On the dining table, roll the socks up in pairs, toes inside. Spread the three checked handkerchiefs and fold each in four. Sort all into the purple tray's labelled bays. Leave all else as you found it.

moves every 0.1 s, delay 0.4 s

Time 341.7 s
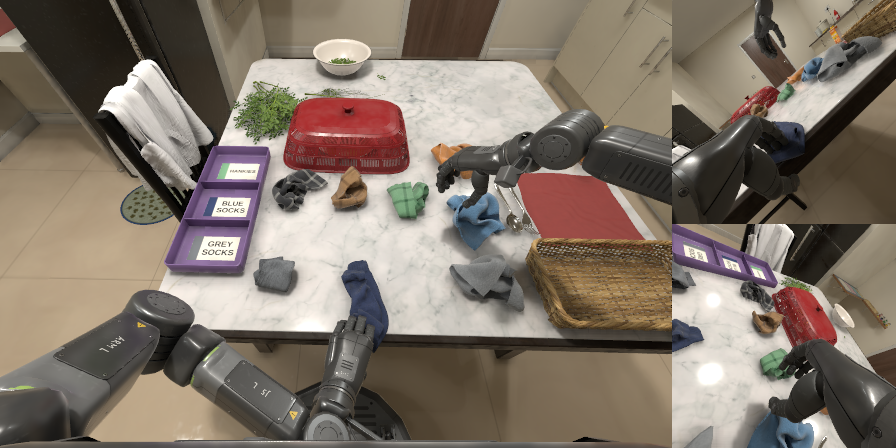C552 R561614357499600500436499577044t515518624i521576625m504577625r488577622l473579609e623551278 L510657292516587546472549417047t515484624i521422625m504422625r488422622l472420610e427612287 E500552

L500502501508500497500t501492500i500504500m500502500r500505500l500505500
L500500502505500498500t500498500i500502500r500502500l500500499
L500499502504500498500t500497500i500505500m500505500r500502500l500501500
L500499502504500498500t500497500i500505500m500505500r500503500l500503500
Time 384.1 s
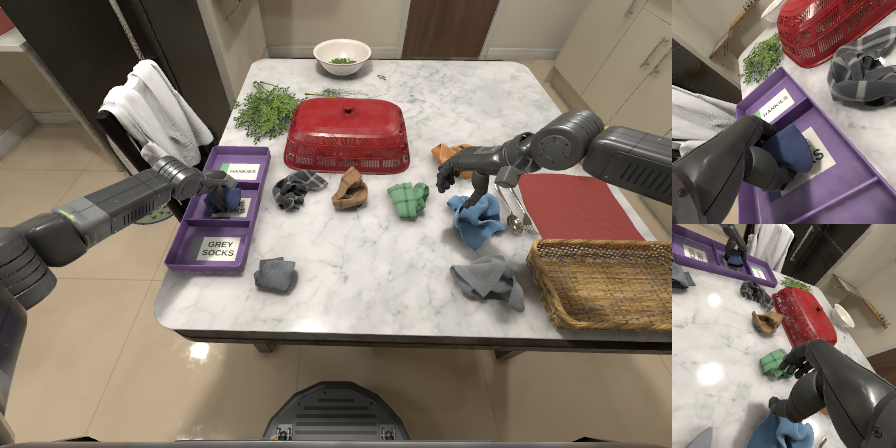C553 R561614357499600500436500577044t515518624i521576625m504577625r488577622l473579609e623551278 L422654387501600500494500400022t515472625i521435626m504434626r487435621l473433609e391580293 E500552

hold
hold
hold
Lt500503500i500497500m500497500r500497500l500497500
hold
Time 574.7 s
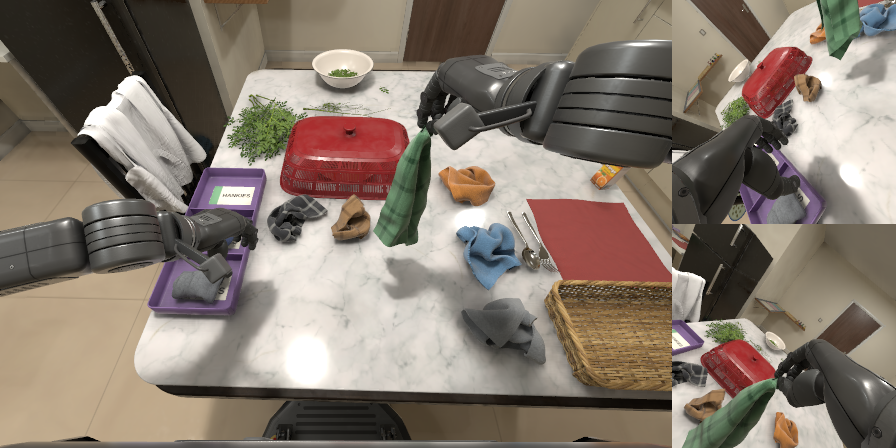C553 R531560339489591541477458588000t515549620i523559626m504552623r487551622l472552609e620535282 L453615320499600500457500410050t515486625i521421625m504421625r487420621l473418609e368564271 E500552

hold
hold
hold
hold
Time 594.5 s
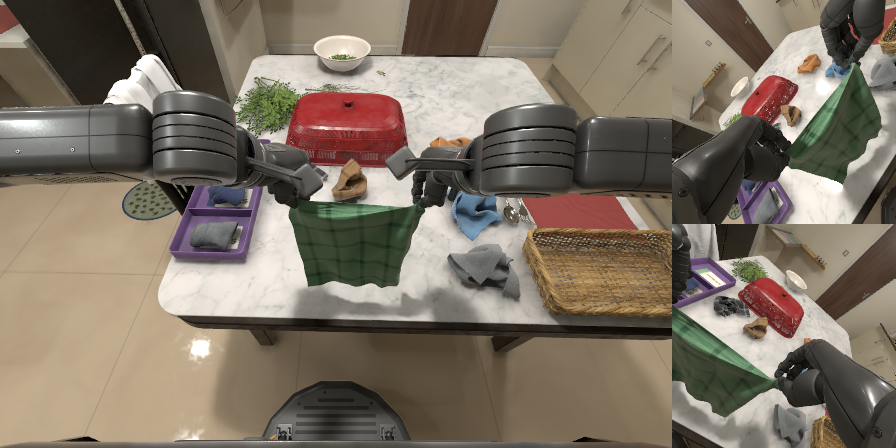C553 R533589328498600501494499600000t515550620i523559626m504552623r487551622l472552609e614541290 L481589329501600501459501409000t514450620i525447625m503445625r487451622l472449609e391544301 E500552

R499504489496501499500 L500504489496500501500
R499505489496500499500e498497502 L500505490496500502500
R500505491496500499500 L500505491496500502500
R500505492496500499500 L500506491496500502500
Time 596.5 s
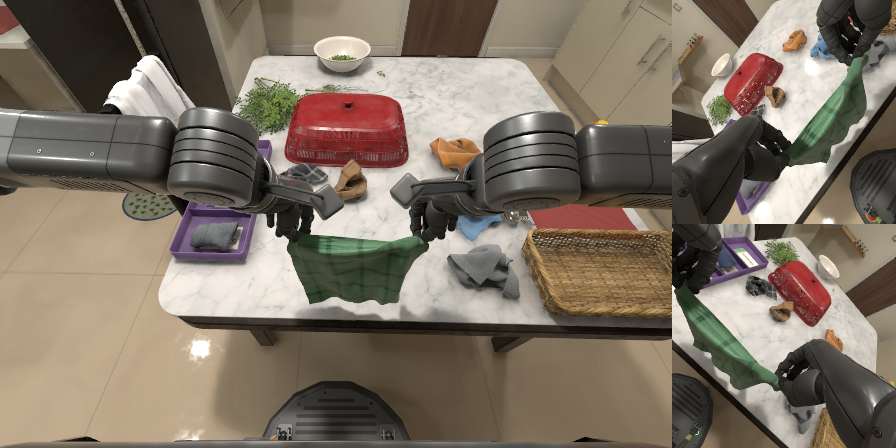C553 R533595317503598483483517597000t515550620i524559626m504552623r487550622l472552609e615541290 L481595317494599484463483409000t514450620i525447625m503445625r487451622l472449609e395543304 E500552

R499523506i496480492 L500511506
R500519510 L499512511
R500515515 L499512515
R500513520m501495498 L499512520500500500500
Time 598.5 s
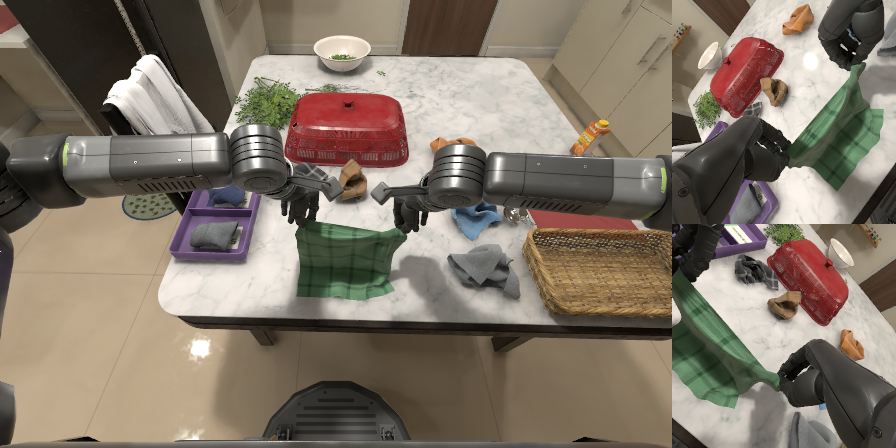C553 R533623340503598480483520596000t513550620i520559626m504553624r487550622l472552609e608554296 L481617340492598481463479410000t514449620i525447625m503445625r487451622l472449609e400555307 E500552

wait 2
R500507508498500499500 L500507509499500500500
R499516518497500499500 L500515518498500501500
R499521522497500499500 L500520523497500501500
R500519522497500499500 L500519523497500501500
R500518520497500499500 L500519521497500501500
R500517518497500500500 L499519520498499501500
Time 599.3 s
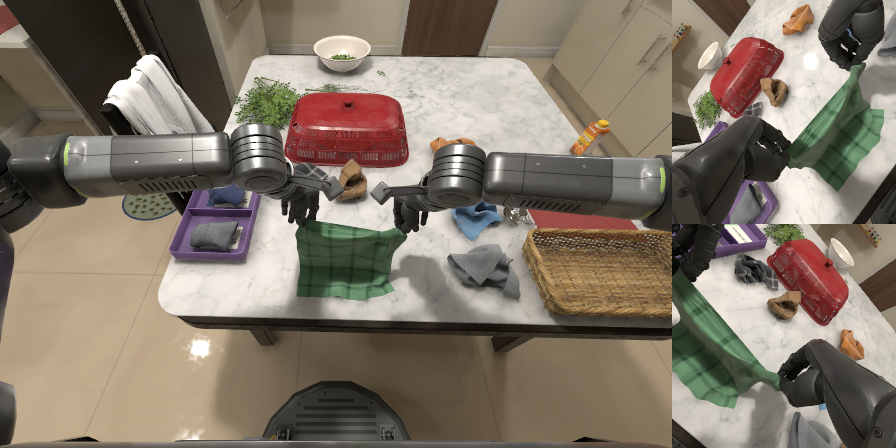C553 R533625342504598478484522596000t513550620i520559626m504553624r487550622l472552609e606556299 L481619343491598480463478410000t514449620i525447625m503445625r487451622l472449609e401556308 E500552

R500517517497500500500 L500519520497499501500
R500517517496500499500 L500519520496500501500
R499517517496500499500 L500519521496500502500
R499516517496500499500 L500519520496500502500
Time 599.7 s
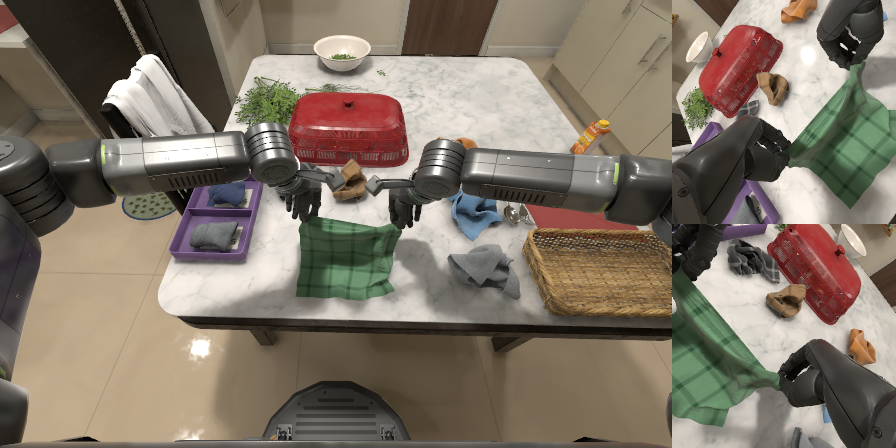C553 R533633350505596474484527595000t513550620i520559626m504553624r487550622l472552609e602559301 L481626350490596475463473411000t514449620i525447625m503445625r487451622l472449609e405559309 E500552

R500515516496500499500i500479491 L500519520496500502500e522507506
R500513515496500499500 L500519519496500501500
R499513514495500499500 L500519519496500502500
R499513514494500499500 L500520519495500503500
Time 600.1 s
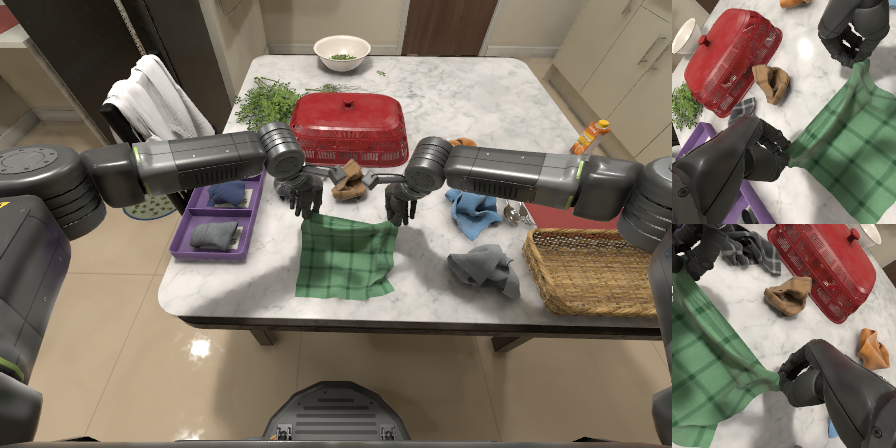C553 R533641358506594467484533593000t513550620i520559626m504553624r487550622l472552609e594564305 L482636360488594469465467413000t514449620i525447625m503445625r487451622l472449609e415565312 E500552

R500512513493500499500 L500519518494500503500
R500510511493500499500 L500517515494500502500
R499508508495500499500 L500513513496500502500
R499506506498500499500 L500511509498500502500
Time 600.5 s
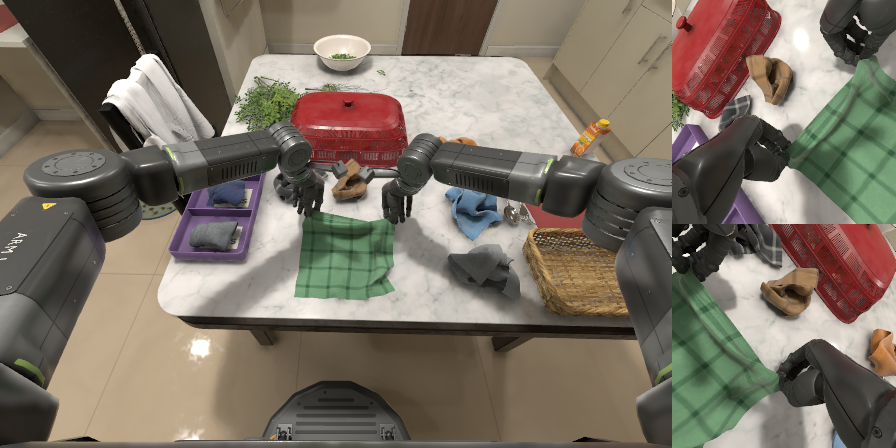C553 R533647364507592460484540590000t514550620i522559626m505552623r487550622l472552609e585567309 L482644368485592463466460415000t514449620i525447625m503445625r487451622l472449609e426569314 E500552

R499504504499500499500 L500507507498500501500
R500503502498500499500 L499505504
R499501501 L499502501499500501500
R500500500
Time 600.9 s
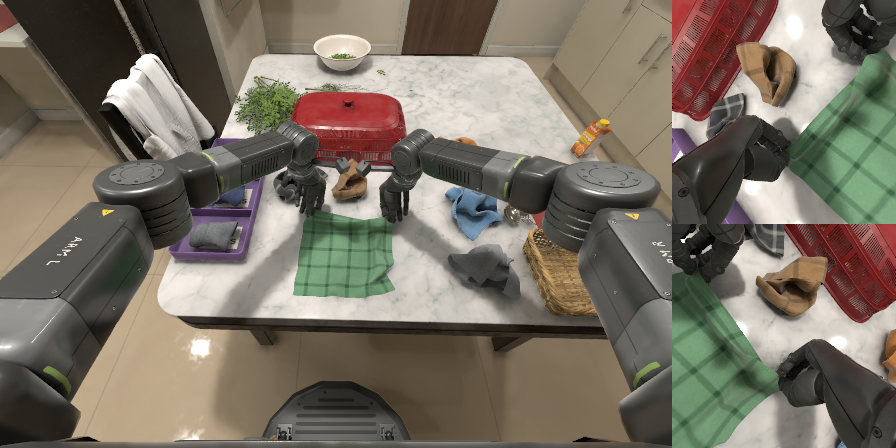C553 R533652368508588452485548586000t514550620i522559626m505552624r487550622l472552609e577571310 L482651374482588455467452419000t514449620i525447625m503445625r487451622l472449609e440573314 E500552

hold
hold
hold
R500494499506501501500e511493499
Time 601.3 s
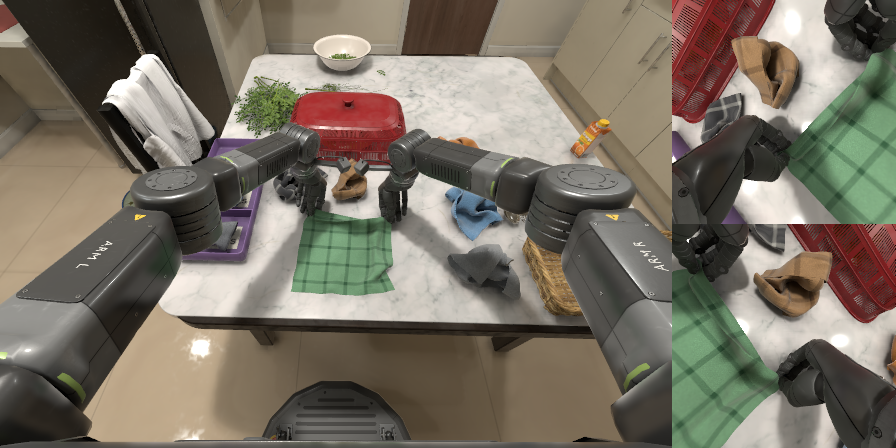C553 R533653370509586450485550585000t514550620i522559626m505552624r487550622l472552609e574572311 L482653376482587453467450420000t514449620i525447625m503445625r487451622l472449609e446574314 E500552

R500490500512502502500e523489496
R501489499514502503500e527490493
R501490498514502503500e524493493
R501491498515502502500
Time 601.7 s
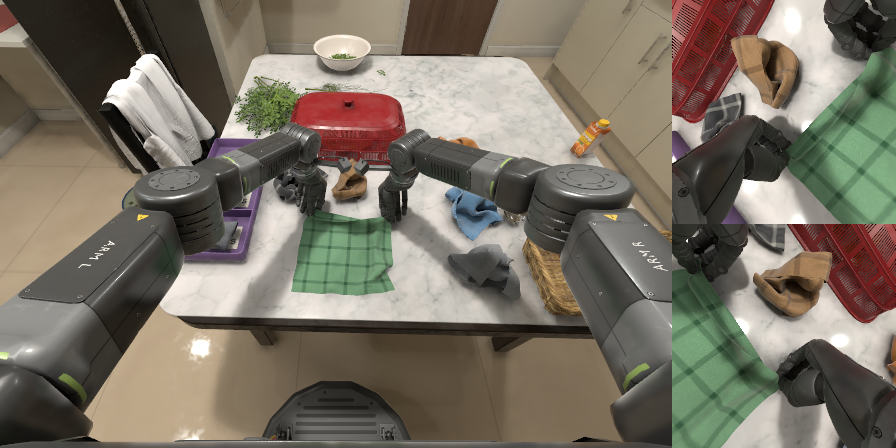C553 R533653370509588453486548587000t514550620i522559626m505552624r487550622l472552609e576571311 L482653376481586453468450420000t514449620i525447625m503445625r487451622l472449609e447574314 E500552

R500493497515502502500
R500494497515502502500
R500494497516502502500t504519490
R500495496516501502500
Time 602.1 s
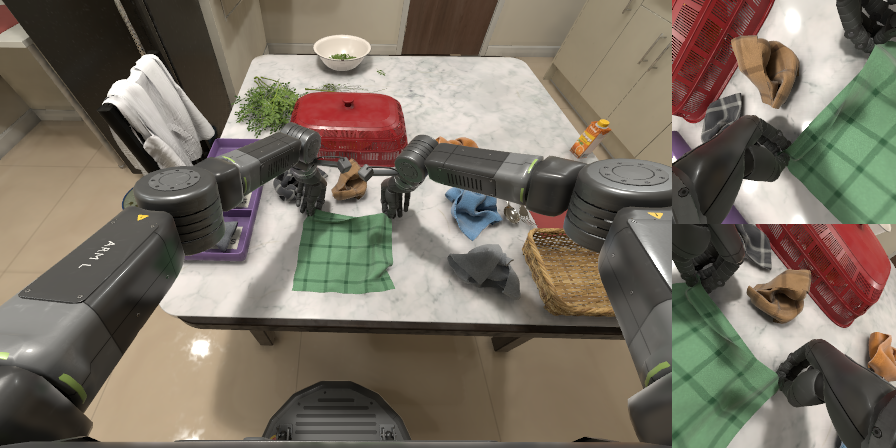C553 R533649371505595470487531594000t514550620i522559626m505552623r487550622l472552609e584567309 L482653376481586453468450420000t514449620i525447625m503445625r487451622l472449609e446574314 E500552

R500496496516501502500
R500497496516502502500
R500497497516502502500 L499499499
R500498497516502502500e509514489
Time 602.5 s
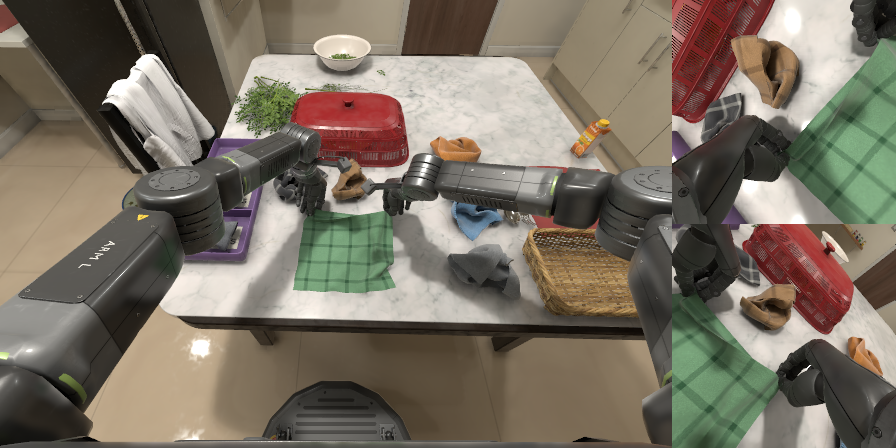C553 R533647371502600491489509599000t514550620i522559626m505552623r487550622l472552609e592567305 L482653376481586453468450420000t514449620i525447625m503445625r487451622l472449609e447574314 E500552

R500498497516502502500
R500499497510501501500
hold
Rm500495498
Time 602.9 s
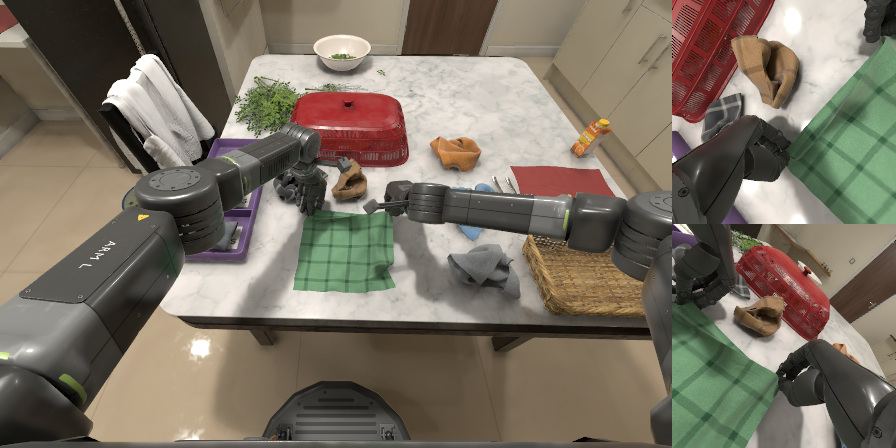C553 R533646370499599514491486599000t514550620i522559626m505552624r487550622l472552609e598572300 L482653376481586453468450420000t514449620i525447625m503445625r487451622l472449609e447574314 E500552

hold
hold
R500503501498500499500m500495497
R501507503496500499500r500499500l500499500
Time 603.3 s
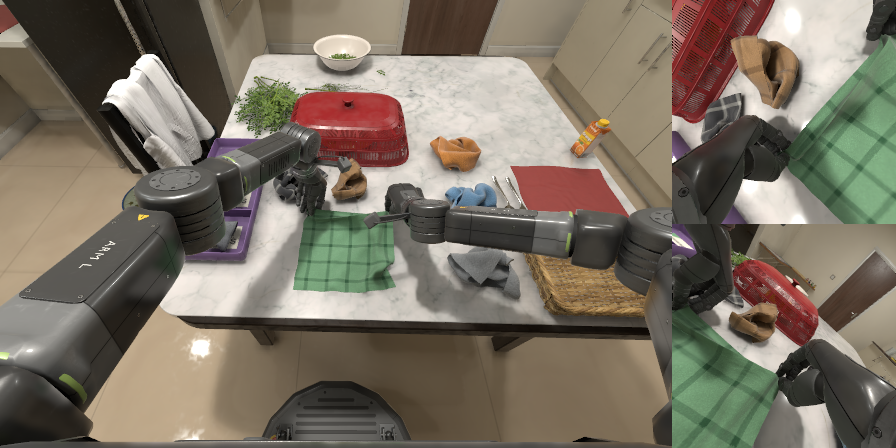C553 R534646370497597525493474596000t514549620i522559626m505552624r487550622l472552609e600576297 L481653376481586453468450420000t514449620i525447625m503445625r487451622l472449609e447574314 E500552

R501509504495500499500
R501509504495500499500
R501506503495500499500
R501503501495500499500
R500501500496500500500t503512494i498483494m500498499r500502500l500502500
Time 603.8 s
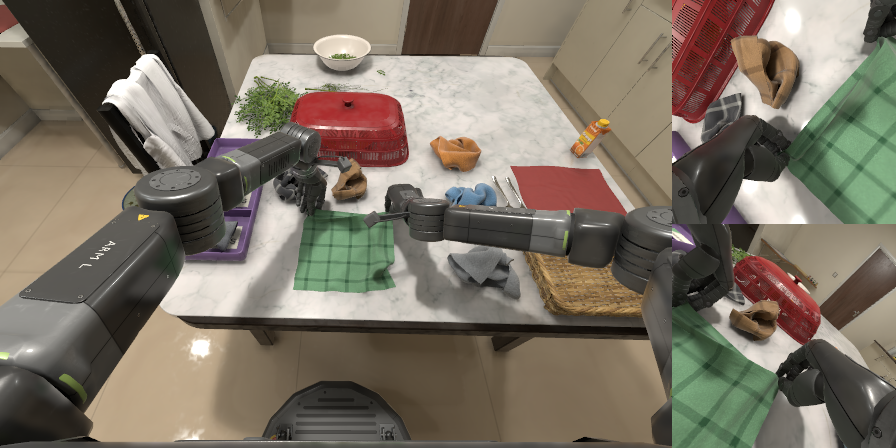C553 R534648371498597523492477597000t514549620i522559626m504551623r487550622l472552609e599576298 L482653376481586453468450420000t514449620i525447625m503445625r487451622l472449609e447574314 E500552

R500500500498500500500t502498501i499492497m500503501r500506500l500505500
R500499500498500500500t501486504i499499499m500507502r500507500l500509500
Rt501486504m500505502r500507500l500505500
R500499499499500500500t501483503i499504499m500507501r500508500l501506500
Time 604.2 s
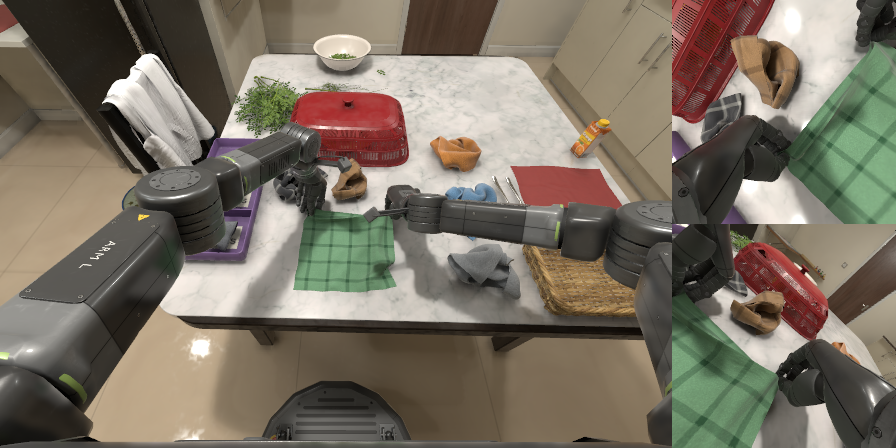C553 R535651372499599515492485598000t514549620i522559626m504551623r487549622l472551609e597575299 L482653376481586453468450420000t514449620i525447625m503445625r487451622l472449609e447574314 E500552

R500499499499500500500t500493501i500502500m500503500r500504500l500504500
R500499499499500499500t500494500i500505500m500506500r500506500l500507500
R499498500499500499500t500499500i500503500m500503500r500503500l500504500
R499498500498500500500t500496500i500506500m500505500r500505500l500506500
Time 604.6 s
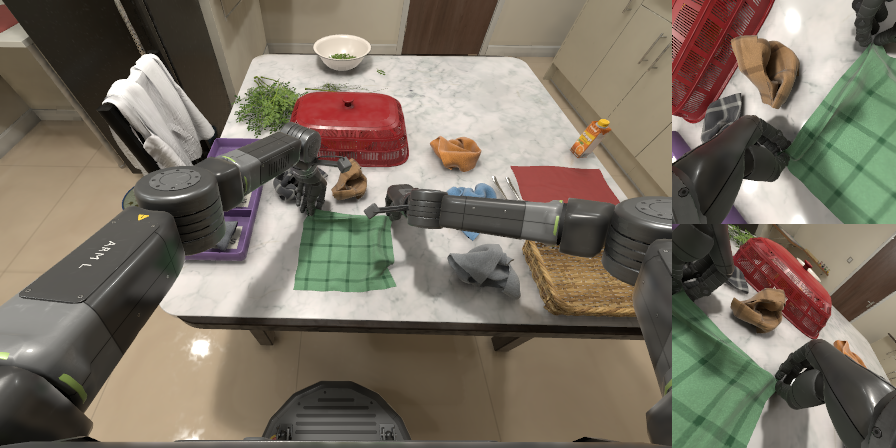C553 R535652372499599512492488599003t515539623i521557625m504557625r487556622l472559609e597574300 L481653376481586453468450420000t514449620i525447625m503445625r487451622l472449609e447574314 E500552

R500498500498500500500t500498500i500503500m500502500r500502500l500502500
R500495499498500500500t500496500i500504500m500504500r500504500l500504500e499492503
R500490498497500500500t500498500i500502500
R501482497496500499500t500496500i500504500m500504500r500504500l500504500
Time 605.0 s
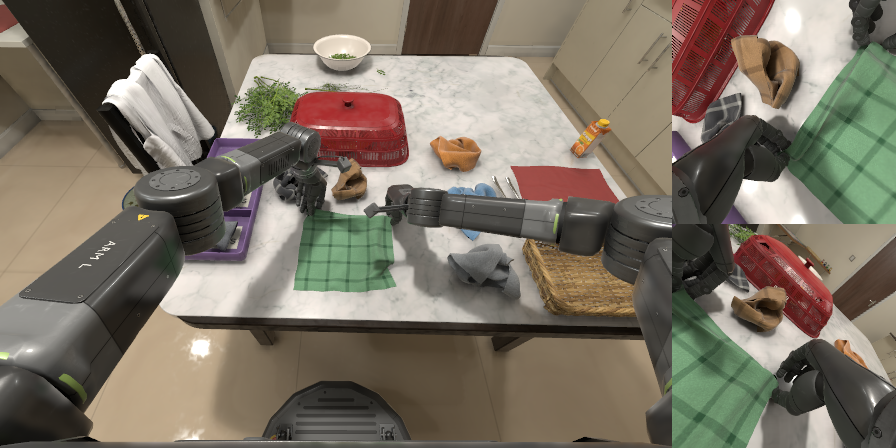C553 R535652372500599510492490599018t515530624i521563625m504563625r487564622l472565609e596574301 L481653376481586453468450420000t514449620i525447625m503445625r487451622l472449609e447574314 E500552

R502477497496500499500t500498500i500502500m500502500
R501472496496500500500t500496500i500504500m500503500r500503500l500504500
R501471496496500500500
R500480497i500502500r500502500
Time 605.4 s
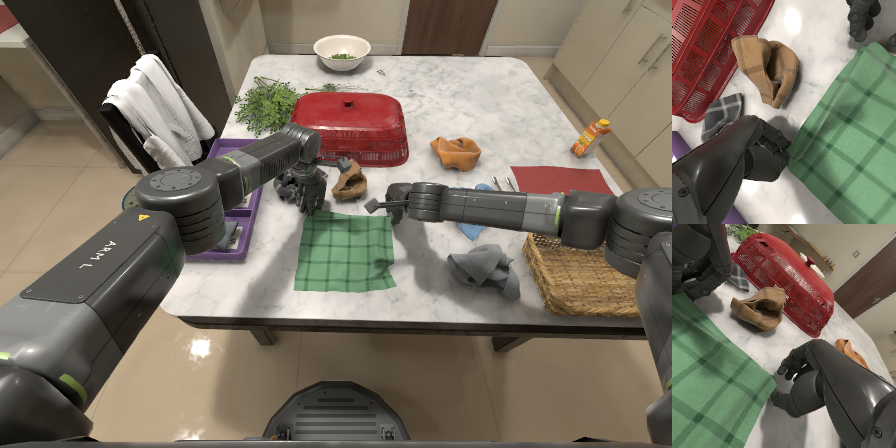C553 R535650372499600506492494599026t515527624i521567625m504567625r487568622l472570609e597570302 L481653376481586453468450420000t514449620i525447625m503445625r487451622l472449609e447575314 E500552

R500492498
hold
hold
hold
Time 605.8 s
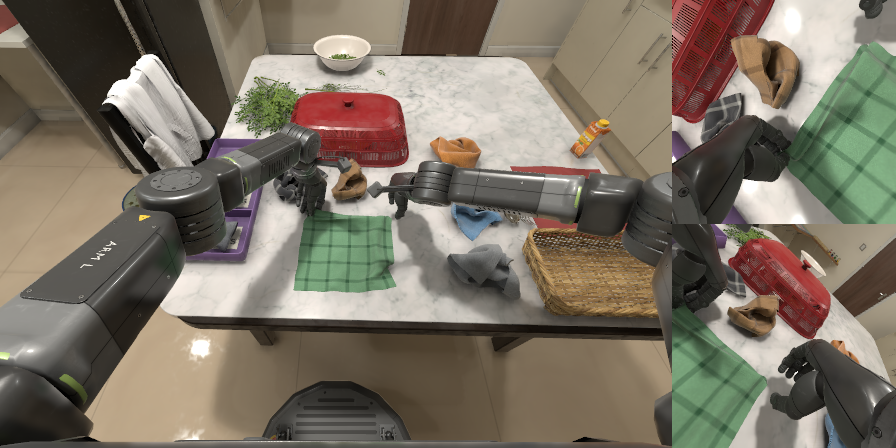C553 R536640371500600501492499600032t515523624i521571625m504570625r487571622l472574609e599565302 L482653376481586453468450420000t514449620i525447625m503445625r487451622l472449609e447575314 E500552

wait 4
R497499485498500499500t500501500m500499500r500497500l500497500
R496499472496500499500t501507499i500497500m500498500r500494500l500494500e506496497
R495500465496500499500t500503500i500498500r500497500l500498500e508496495
R495500465496500500500t500504500i500496500m500495500r500495500l500495500e507498495
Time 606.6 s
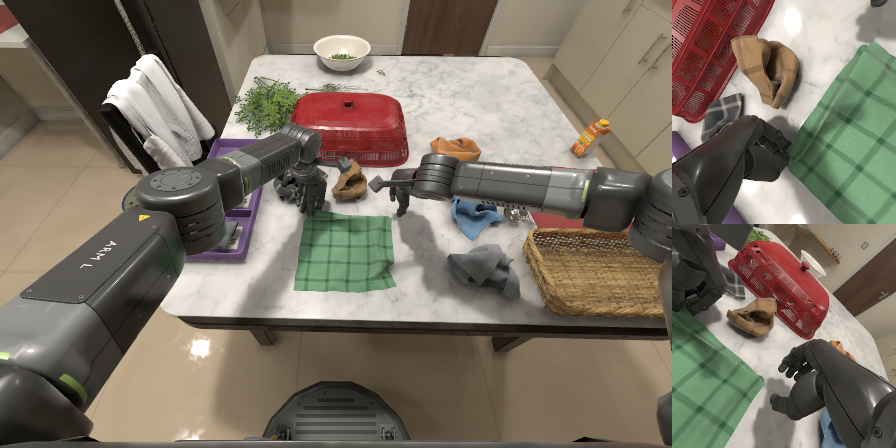C553 R536638370500600501492499600034t515522624i521572625m504571625r487572622l472574609e599564301 L482653376481586453468450420000t514449620i525447625m503445625r487451622l472449609e447575314 E500552

R494501466495500500500t500503500i500496500m500495500
R494502466495500500500i500496500m500495500r500494500l500495500
R493504463t500503500i500496500m500495500l500496500
R492507460t500503500i500496500m500495500r500495500l500495500
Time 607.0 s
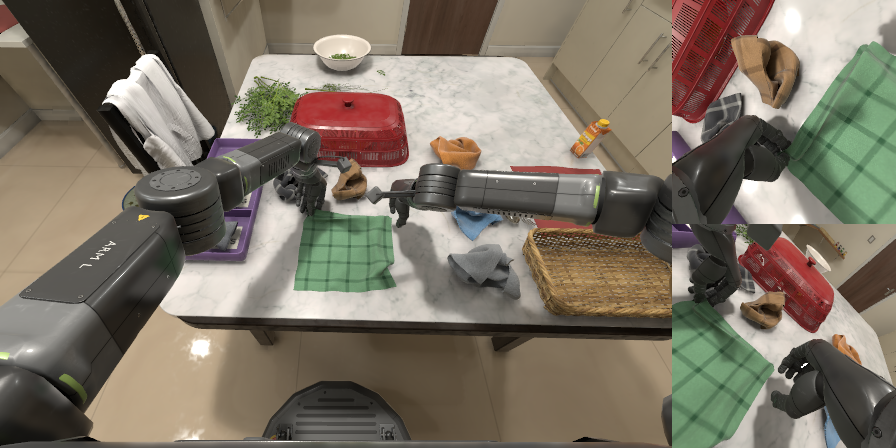C553 R535639360501600496492504600028t515526624i521569625m504569625r487568622l472570609e601563300 L481653376481586453468450420000t514449620i525447625m503445625r487451622l472449609e447575314 E500552

R492510460t500503500i500496500m500496500e502509496
R492512461t500503500i500496500m500495500r500496500l501496500
R492512468t499503500i500495500
R494513476t499504500i500495500l500498500
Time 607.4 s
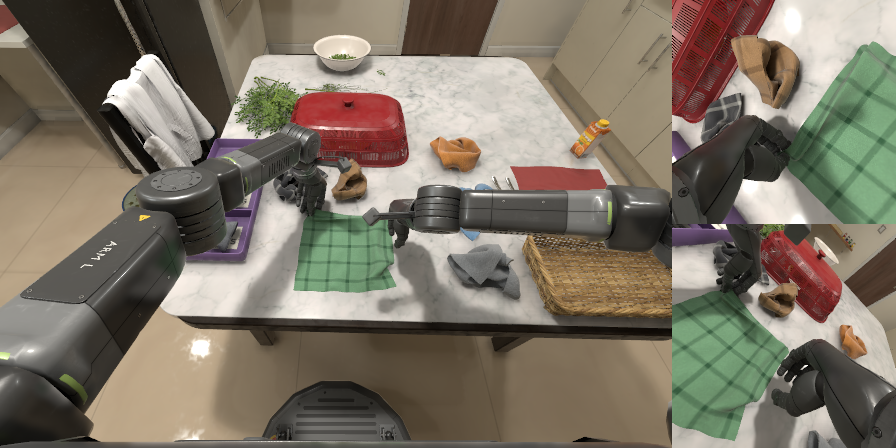C553 R532640345500600491492509599018t515530624i521564625m504562626r487562622l472564609e604564298 L481653376481586453468450420000t514449620i525447625m503445625r487451622l472449609e447575314 E500552

R496512486t500504500
R497511492i500499500m500499500r500499500l500499500
R498510496t501506498i500497499m500497499
R498510497t500501500i500498500m500497500r500497500l500497500
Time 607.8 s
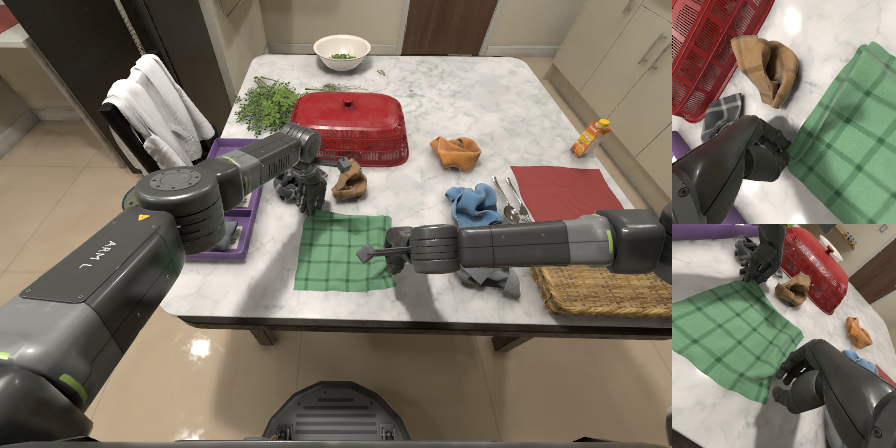C553 R529646330500600491492509599008t515534624i521558625m504557626r487557622l473559609e605570296 L481653376481586453468450420000t514449620i525447625m503445625r487451622l472449609e447574314 E500552

R499510498t500503501i500496500m500495500r500495500l500494500
R499509498i500496500
R499506499t500504500i500496500
Rt500506498i500497499m500498499
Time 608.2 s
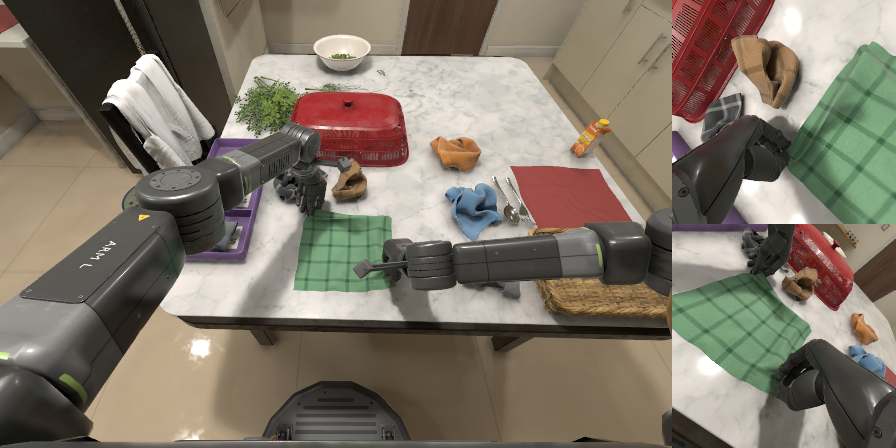C553 R528651328501600491492509599000t516539623i521555625m504554625r487556622l472558609e604573295 L481653376481586453468450420000t514449620i525447625m503445625r487451622l472449609e447574314 E500552

Rt501517494i499491497m501496498
Rt502519492i499490496m501495498
Rt501509497i499494498m500498499
R499500499t501501500i500497499m500499500
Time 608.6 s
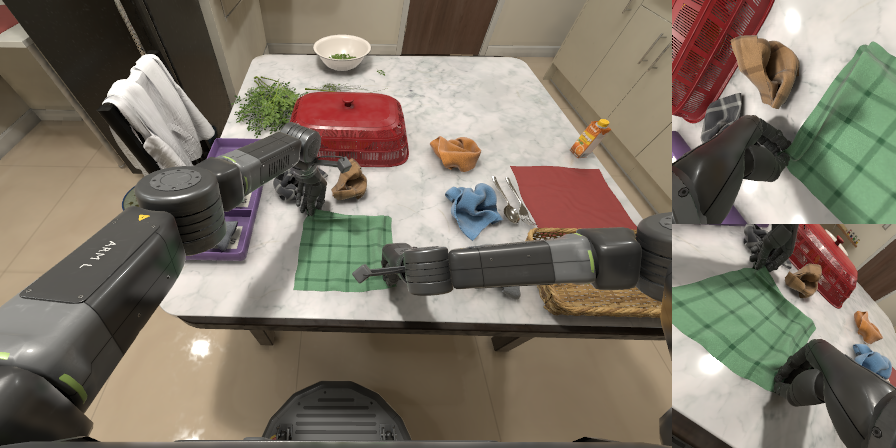C553 R528654328501600491492509599000t515541624i521552626m504550625r487551622l472553609e603575295 L482653376481586453468450420000t514449620i525447625m503445625r487451622l472449609e447574314 E500552

R500502499500499499500t500501499i500498499m500500499
Rm500500499
R499499499m500498500r500497500l500499500
R499499499t502514495i499492497m500495499r500495500l500496500
Rt503525489i498485494m501492497
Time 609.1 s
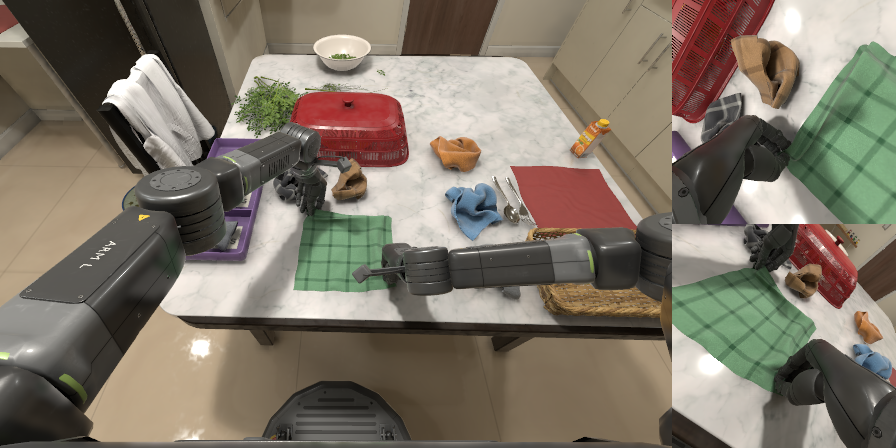C553 R528654328501600491492509599000t515543624i521552626m504549625r487551622l472553609e603575295 L481653376481586453468450420000t514449620i525447625m503445625r487451622l472449609e447574314 E500552

Rt504530485i498482492m501492495
R500499499
R501500498
R501500497m501492496
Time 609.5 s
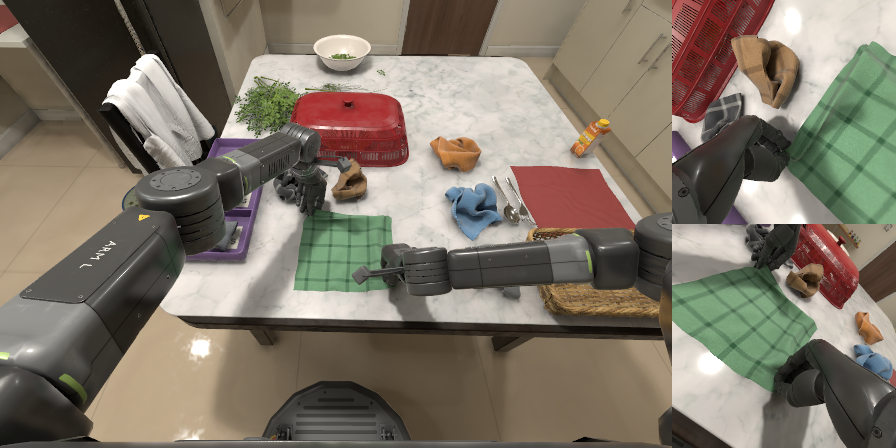C553 R528654328501600491491509599000t515543623i522552625m504549625r487549622l472551610e603575295 L481653376481586453468450420000t514449620i525447625m503445625r487451622l472449609e447574314 E500552

R501500496
R502499496
R503500495
R503500495
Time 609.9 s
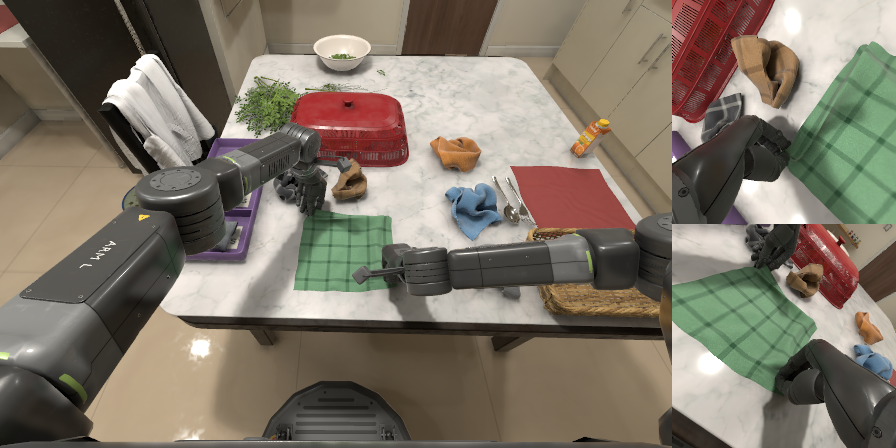C553 R529654327501600491491509599000t514547622i520553626m504548625r487546622l472549609e603575295 L482653376481586453468450420000t514449620i525447625m503445625r487451622l472449609e447574314 E500552

R503499494
R504499494
R504499494
R504499493
